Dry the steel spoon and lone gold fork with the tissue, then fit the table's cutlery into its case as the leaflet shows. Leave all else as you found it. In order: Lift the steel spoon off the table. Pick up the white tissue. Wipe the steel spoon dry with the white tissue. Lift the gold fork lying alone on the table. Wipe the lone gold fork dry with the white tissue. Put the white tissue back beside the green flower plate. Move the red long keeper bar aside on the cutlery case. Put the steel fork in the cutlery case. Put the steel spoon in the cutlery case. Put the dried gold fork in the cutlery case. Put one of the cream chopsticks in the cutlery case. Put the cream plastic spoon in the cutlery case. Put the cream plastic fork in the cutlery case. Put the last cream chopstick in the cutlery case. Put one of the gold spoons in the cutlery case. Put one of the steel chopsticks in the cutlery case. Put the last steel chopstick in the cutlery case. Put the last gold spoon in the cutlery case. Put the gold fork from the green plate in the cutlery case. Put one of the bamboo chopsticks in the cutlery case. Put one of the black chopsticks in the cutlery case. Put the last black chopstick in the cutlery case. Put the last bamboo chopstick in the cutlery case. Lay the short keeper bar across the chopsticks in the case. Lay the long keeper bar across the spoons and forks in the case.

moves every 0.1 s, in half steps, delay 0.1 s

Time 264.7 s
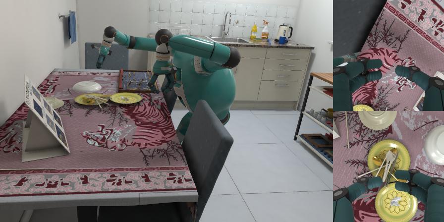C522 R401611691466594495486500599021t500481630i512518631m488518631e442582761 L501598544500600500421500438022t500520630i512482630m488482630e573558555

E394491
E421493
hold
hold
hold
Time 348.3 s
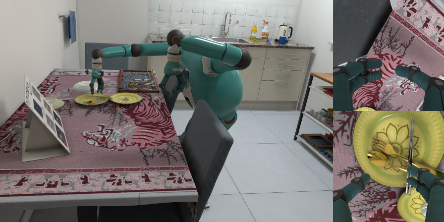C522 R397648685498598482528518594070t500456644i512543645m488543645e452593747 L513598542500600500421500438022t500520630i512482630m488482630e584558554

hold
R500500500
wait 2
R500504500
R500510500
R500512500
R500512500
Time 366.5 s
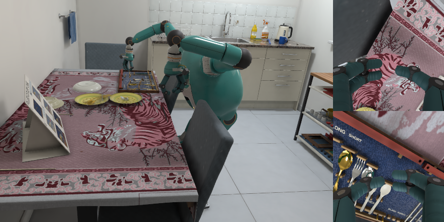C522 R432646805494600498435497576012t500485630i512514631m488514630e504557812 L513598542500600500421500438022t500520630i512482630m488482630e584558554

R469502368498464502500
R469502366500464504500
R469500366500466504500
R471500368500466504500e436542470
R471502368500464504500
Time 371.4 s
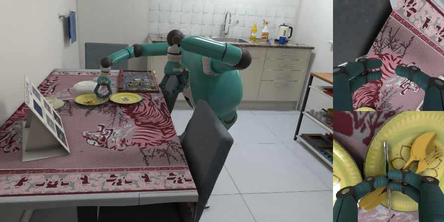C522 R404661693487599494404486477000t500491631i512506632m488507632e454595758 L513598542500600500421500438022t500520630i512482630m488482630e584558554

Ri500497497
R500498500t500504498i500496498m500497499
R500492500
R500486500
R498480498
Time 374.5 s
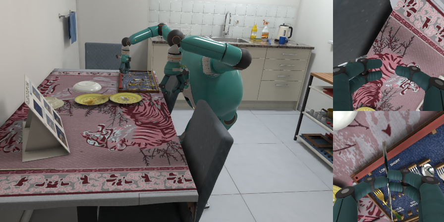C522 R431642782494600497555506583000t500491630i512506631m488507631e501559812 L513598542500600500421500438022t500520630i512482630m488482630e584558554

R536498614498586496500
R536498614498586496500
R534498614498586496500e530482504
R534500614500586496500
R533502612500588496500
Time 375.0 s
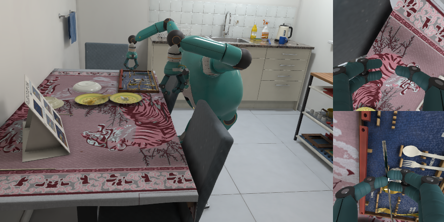C522 R440642812496600498598505517000t500491630i512506631m488507631e511552812 L513598542500600500421500438022t500520630i512482630m488482630e584558554

R535508612500588496500
R535514612498586496500
R536522614500586496500
R536532614502586496500
R535538612502586498500
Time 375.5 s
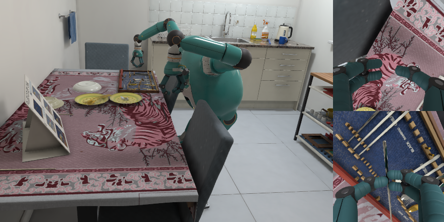C522 R449645840498600498584500446000t500491630i512506631m488507631e509553813 L513599542500600500421500438022t500520630i512482630m488482630e584558554

R535544608502582498500
R533544598502574498500
R527538580502562498500
R520528565504550498500
R515518545504534500500
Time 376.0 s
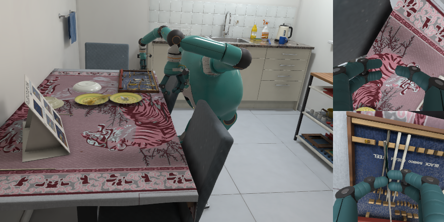C522 R457656866501600498529498404000t500491630i512506631m488506631e499568814 L513598542500600500421500438022t500520630i512482630m488482630e584558554

R510512525502518500500
R505506512500508500500
hold
hold
hold
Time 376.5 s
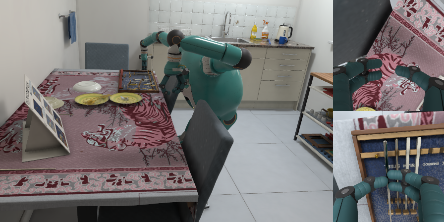C522 R459659873501600499511499401000t500491630i512506631m488506631e497577814 L513598542500600500421500438022t500520630i512482630m488482630e584558554

R498508500500498506500
R498516500501498512500
R500522502501498510500
R502522502
R502522500
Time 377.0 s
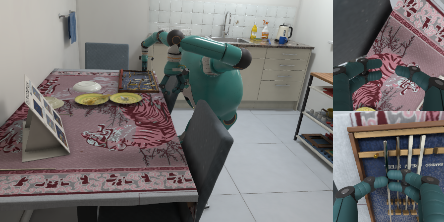C522 R458662873495600499513500401000t500491630i512506632m488506631e498577814 L513598542500600500421500438022t500520630i512482630m488482630e584558554

R502516500500500498500
R502512500500500494500
R500510500501500492500
hold
Rt500503498i500498499
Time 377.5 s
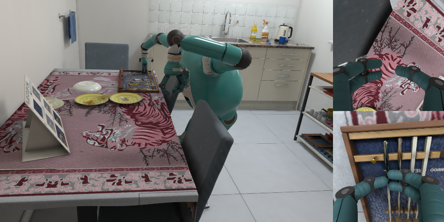C522 R459666873499600500513500401000t500491630i512506632m488507631e496581814 L513598542500600500421500438022t500520630i512482630m488482630e584558554

Rt500501499i500499499m500499499
Rt500499500i500501500m500501500
Rt500498500i500502500m500502500
Rt500496500i500504500m500504500
Rt500495500i500505500m500505500
Rt500494500i500507500m500506500
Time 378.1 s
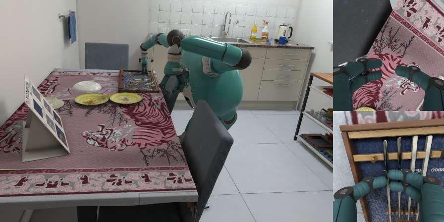C522 R459666873499600500513500401006t500487630i512509631m488510631e496581814 L513598542500600500421500438022t500520630i512482630m488482630e584558554

Rt500497500
Rt500499500
Ri500501500
Ri500500499
R500498500
R500494500
hold
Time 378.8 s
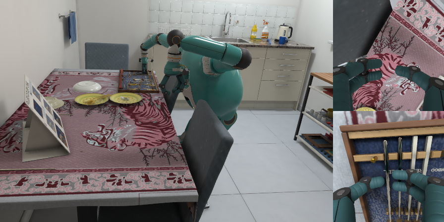C522 R459666873499600500513500401013t500484630i512514631m488514631e496581814 L513598542500600500421500438022t500520630i512482630m488482630e584558554

hold
R500500500
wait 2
R498504500499500508500
R498508502499498514500t500505500i500496500m500495500
R498506504i500495500
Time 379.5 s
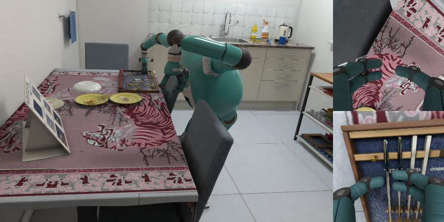C522 R458666873497600499513500401013t500484630i512514631m488514631e497580814 L513598542500600500421500438022t500520630i512482630m488482630e584558554

R500502502500500504500t500505500m500495500
Rt500504500i500495500m500494500
Rt500504499i500495500m500495499
Rt500501499i500495500m500495499
Ri500500499m500499498
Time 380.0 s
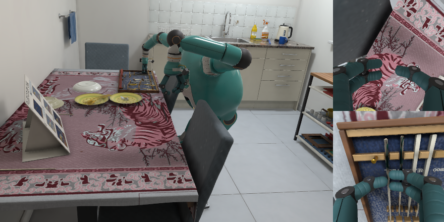C522 R458666873492600499513500401001t500490630i512508631m488508631e498579815 L513598542500600500421500438022t500520630i512482630m488482630e584558554

Rt500503497i500499498m500498498
hold
Ri500498499
Rt500503499
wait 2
R502500500
R504500500
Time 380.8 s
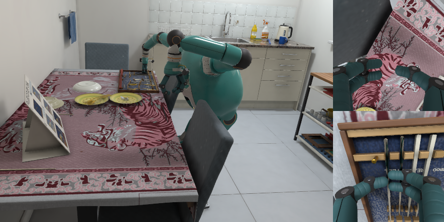C522 R458666873492600499513500401000t500491629i512508630m488507630e498579815 L513598542500600500421500438022t500520630i512482630m488482630e584558554

R504500500
R502500500
R500504500500500494500
R500508500501500490500
R500506500501500492500
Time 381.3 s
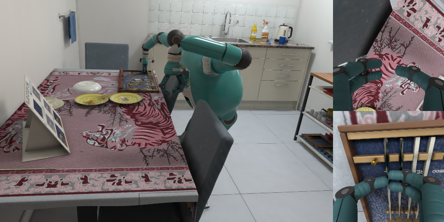C522 R459667873496600500513500401000t500491629i512507630m488507630e497580815 L513598542500600500421500438022t500520630i512482630m488482630e584558554

Rt500502499
Rt500501500i500499500m500499500
Rt500499500i500501500m500501500
Rt500498500i500503500m500503500
Rt500496500i500504500m500504500
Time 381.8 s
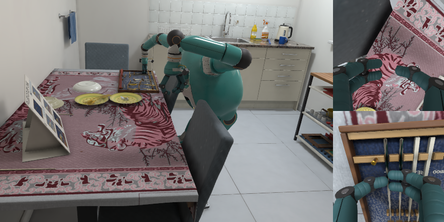C522 R459667873497600500513500401000t500491630i512507630m488507630e497581814 L513598542500600500421500438022t500520630i512482630m488482630e584558554

Rt500495500i500506500m500506500
Ri500506501m500507501
Ri500507502
Ri500506502m500506501
Ri500505502
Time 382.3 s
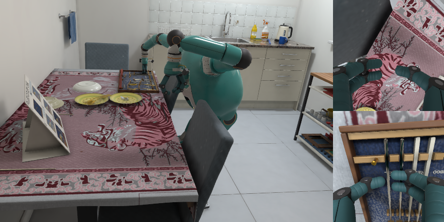C522 R459667874497600500513500401011t500485629i512513629m488513630e497581814 L513598542500600500421500438022t500520630i512482630m488482630e584558554

Ri500505502m500504501
R498500498m500503502
R498496498i500504503m500502502
hold
Rm500500501
Ri500501501m500498500
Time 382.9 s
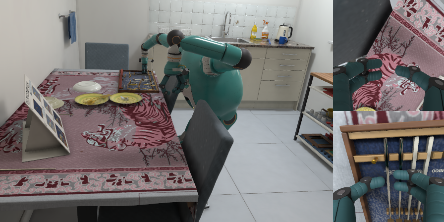C522 R459666873497600500513500401015t500485629i512516631m488517631e497580814 L513598542500600500421500438022t500520630i512482630m488482630e584558554

Ri500500501m500497499
R500496500
R500476500i500500501
R498454494500496500500i500499500
R488448467502480500500i500498499
R478454435504460500500
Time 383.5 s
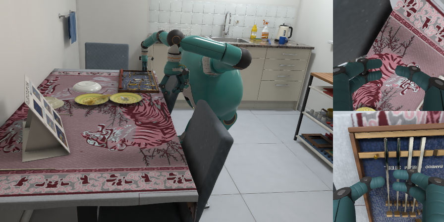C522 R458659870497600500519501402013t500485630i512516632m488514631e499571814 L513598542500600500421500438022t500520630i512482630m488482630e584558554

R468456410504444502500t500499500i500499499m500501500
R463458390504432502500e550428495
R460464378504424502500e546446495
R458472373504420502500
R459478370506420500500
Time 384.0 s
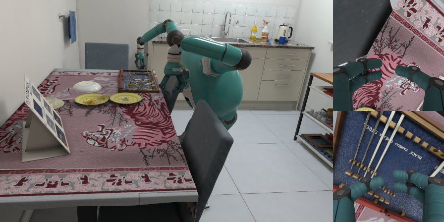C522 R449649841494600503573507432014t500484630i512514631m488515631e510553812 L513598542500600500421500438022t500520630i512482630m488482630e584558554

R459486368506420498500
R459492368506420498500
R459498368508420497500
R459500368508420497500
R459502368508420497500
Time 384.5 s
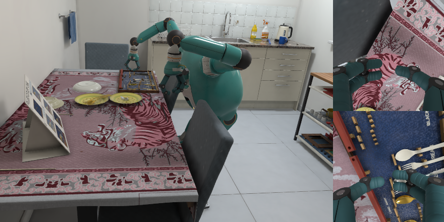C522 R438646807492599507600508501014t500484630i512514631m488515631e508553811 L513598542500600500421500438022t500520630i512482630m488482630e584558554

R459502366508420499500
R459502368508422499500
R459500368508420497500
R461502370510422495500
R461502366512420495500e413566462
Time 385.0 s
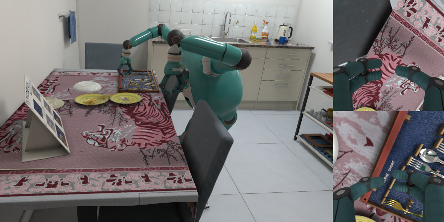C522 R428646775489599508577504564014t500484630i512514631m488515631e496564810 L513598542500600500421500438022t500520630i512482630m488482630e584558554

R459502366514420495500e408564450
R459500368514422497500
R461506368512422495500
R461508370512422495500
R461510370514422495500
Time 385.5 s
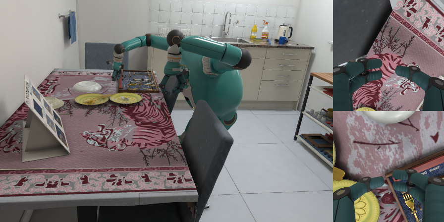C522 R417646740486598511513491599014t500484630i512514631m488515631e472581796 L513598542500600500421500438022t500520630i512482630m488482630e584558554

R463518370514422495500
R463524370516420495500
R464528378516426495500
R467528388514432495500
R474526406512442497500
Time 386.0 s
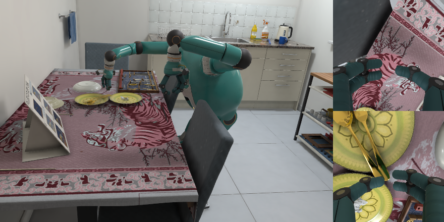C522 R406652703483598514441479578014t500484630i512514631m488515631e454592760 L513598542500600500421500438022t500520630i512482630m488482630e584558554

R479522425508452497500
R484516447506466498500
R490510467504478500500
R493504480502488500500
hold
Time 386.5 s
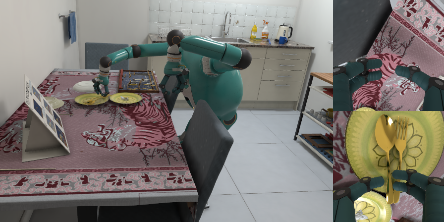C522 R402656690481597514421476557014t500484630i512514631m488515631e452594747 L513598542500600500421500438022t500520630i512482630m488482630e584558554

hold
hold
R498514504
R494528506498502500500
R494532506
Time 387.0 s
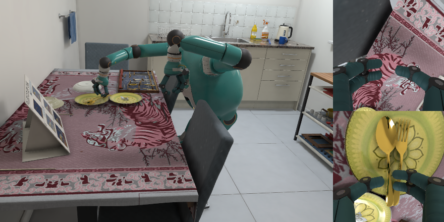C522 R402659691481597514421477557014t500484630i512514631m488515631e452596746 L513598542500600500421500438022t500520630i512482630m488482630e584558554

R494526504
R496520504
R498514502
R498508502500502500500
hold
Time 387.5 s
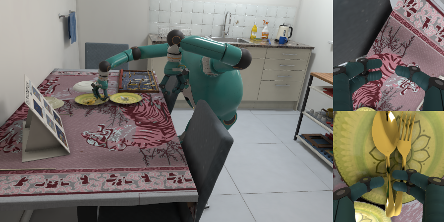C522 R401664691481597513421477557014t500484630i512514631m488515631e453598745 L513598542500600500421500438022t500520630i512482630m488482630e584558554

hold
Rt500504500i500495500m500496500
Rt500505500m500495500
Rt500505500i500495500m500495500
Rt500504500i500494500m500495500
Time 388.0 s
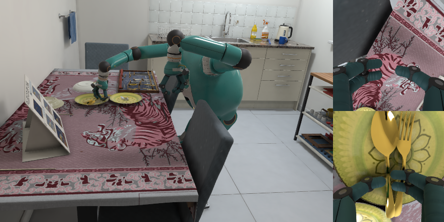C522 R400664692481597513422477558006t500488630i512510631m488511631e453598745 L513598542500600500421500438022t500520630i512482630m488482630e584558554

Rt500501500i500494500m500495500
Rt500499499i500499499m500499499
Rt500501498i500499498m500498498
Rt500503497i500499497
R500500498t500504498i500498498m500498499
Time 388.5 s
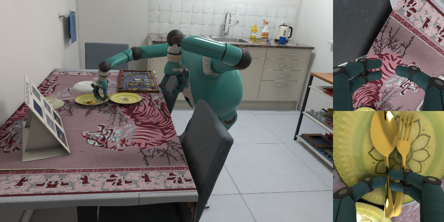C522 R400664692481597513422477558004t500488629i512508630m488509630e453598745 L513598542500600500421500438022t500520630i512482630m488482630e584558554

R500496498i500498499
R500492500
R500488500
R500480500i500498499
R500470500m500498499
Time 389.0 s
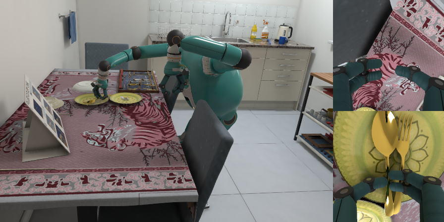C522 R401661691481597514422477558001t500490628i512508630m488509630e452597746 L513598542500600500421500438022t500520630i512482630m488482630e584558554

R500462500
R500456498
R498456498
R498472500
hold
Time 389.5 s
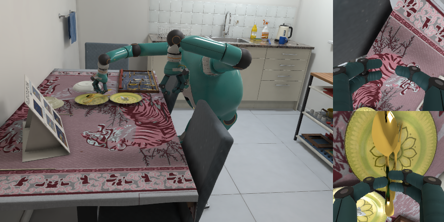C522 R400651691481597513422477558001t500490628i512508630m488508630e452592746 L513598542500600500421500438022t500520630i512482630m488482630e584558554

hold
hold
R515492519498504500500
R531480540496510500500
R551468571494520500500
R568464594492526499500
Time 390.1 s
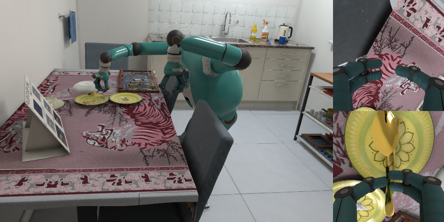C522 R405648697482597513425478562001t500490628i512508630m488508630e453590758 L513599542500600500421500438022t500520630i512482630m488482630e584558554

R579468607490528499500
R583476611490530499500
R586488613490530497500
R586496613492530497500e580456619
R586498613492530497500e591442608
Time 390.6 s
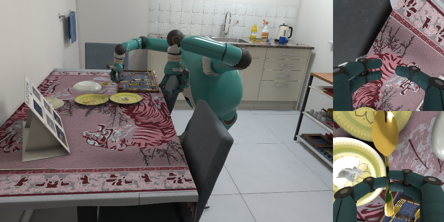C522 R424643723484598509442484580001t500490628i512508630m488508630e465584786 L513598542500600500421500438022t500520630i512482630m488482630e584558554

R584500613492530497500e602430593
R584504615492530495500
R584512613492530497500
R583530607492528497500
R577540601494526496500
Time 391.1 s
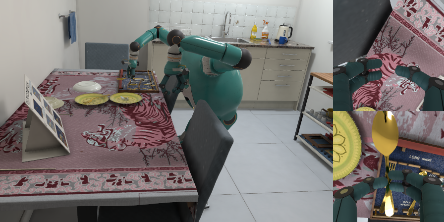C522 R447644753488599505466492594001t500490628i512508630m488508630e493565809 L513598542500600500421500438022t500520630i512482630m488482630e584558554

R564544584494522496500
R551544569496518496500
R533532546498512498500
R522520527498508498500
R511510511
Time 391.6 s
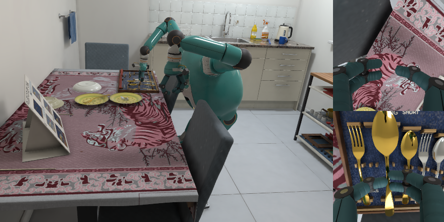C522 R463656773491600501485498599001t500490628i512508630m488508630e511550811 L513598542500600500421500438022t500520630i512482630m488482630e584558554

hold
hold
hold
R500512498510500501500
R500526498516502501500
